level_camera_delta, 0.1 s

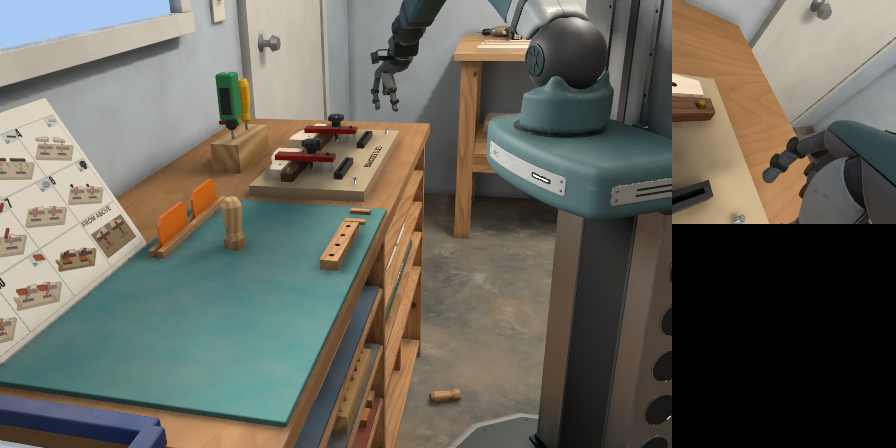R 119 382 1683, 2 100 2, -30 -1 95, 15, tips 0 25 123, 31 66 125, 6 45 69. Base. Camera 1284, -1 39 92, 100 3 0

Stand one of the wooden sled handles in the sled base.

R500500500500500500491t501509500i500492499m500500500 B500500500
